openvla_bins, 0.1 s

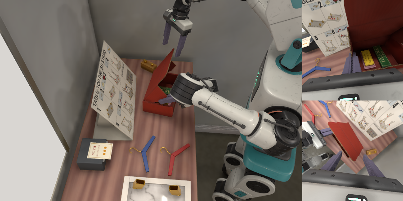R 95 -246 1180, -14 64 75, -56 -68 47, 85. L 53 0 1222, -75 21 63, 31 -72 62, 2. Base. Camera 1066, 0 -63 -78

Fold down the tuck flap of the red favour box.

122 127 125 129 121 115 170 128 128 128 128 128 128 0 128 128 128
